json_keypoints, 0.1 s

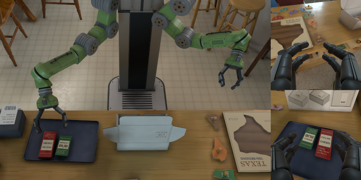R 663 -430 100, 76 18 -62, 22 -97 0, 95, tips 18 -56 147, 18 55 147, -18 56 147, -18 -56 147. L 440 417 129, 78 -29 -56, -35 -94 0, 36, tips 18 26 147, 18 -26 147, -18 -26 147, -18 26 147. Base. Camera 1335 -118 1216, -62 5 -78, 3 100 4
{"right": {"points": [571.1, -451.1, 174.3, 649.8, -373.7, 100.0, 675.5, -485.8, 99.5], "thumb": [18.4, -55.7, 146.5], "index": [18.4, 55.3, 146.5], "middle": [-18.4, 55.6, 146.8], "ring": [-18.4, -55.9, 146.8]}, "left": {"points": [347.1, 451.4, 196.1, 430.8, 390.9, 128.8, 450.1, 443.2, 129.0], "thumb": [18.4, 25.9, 146.7], "index": [18.4, -25.9, 146.8], "middle": [-18.4, -25.8, 146.8], "ring": [-18.4, 25.8, 146.8]}, "base": [0.0, 0.0, 0.000]}

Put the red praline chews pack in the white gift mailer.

{"right": {"points": [582.6, -458.5, 160.2, 672.6, -395.7, 85.1, 679.6, -510.3, 85.3], "thumb": [18.4, -55.8, 146.5], "index": [18.4, 55.6, 146.5], "ring": [-18.4, -56.1, 146.9]}, "left": {"points": [347.1, 451.8, 195.9, 430.7, 391.2, 128.7, 450.1, 443.6, 128.8], "thumb": [18.4, 25.4, 146.2], "index": [18.4, -26.1, 146.9], "middle": [-18.4, -26.1, 146.9], "ring": [-18.4, 26.1, 146.9]}, "base": [0.0, 0.1, 0.000]}
